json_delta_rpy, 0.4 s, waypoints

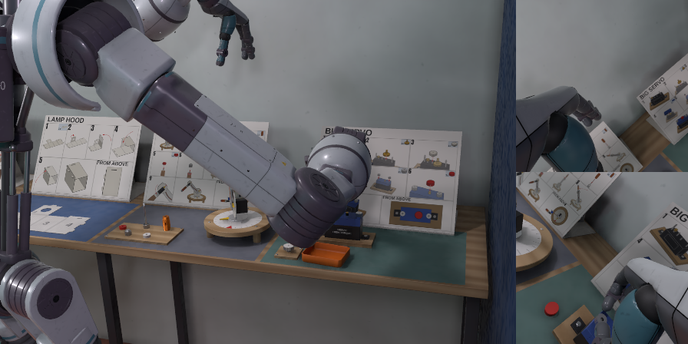R 675 -359 84, -2 1 -100, 82 58 -1, 9, tips 24 37 133, 26 79 136, 9 54 92. L 637 -95 513, 0 0 -100, -100 0 0, 119, tips 21 14 152, 30 -130 154, 6 -130 154. Base. Camera -727 -1016 704, 80 51 -31, 52 -85 -5

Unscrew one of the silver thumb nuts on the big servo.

{"right": {"position": {"x": -3.0, "y": -2.9, "z": -0.6}, "rotation": {"roll": -0.7, "pitch": -0.5, "yaw": -43.6}, "grip": 0.07, "thumb": {"thumb_x": -0.3, "thumb_y": -0.2, "thumb_z": 0.0}, "index": {"index_x": -0.2, "index_y": 0.0, "index_z": -0.1}, "middle": {"middle_x": 0.0, "middle_y": -0.4, "middle_z": 0.7}}, "left": {"position": {"x": -0.4, "y": 0.2, "z": -0.4}, "rotation": {"roll": 0.1, "pitch": 0.0, "yaw": 0.0}}, "base": {"forward": -0.1, "left": -0.1, "turn_left": 0.0}}
